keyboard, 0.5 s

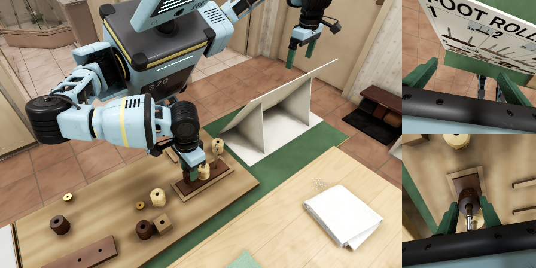R -50 604 448, -1 100 0, -57 0 82, 39. L 350 450 832, 0 100 0, -77 0 -64, 110. Base. Camera 702, -2 71 71, 100 2 0

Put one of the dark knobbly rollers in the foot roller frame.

R> f13 x10
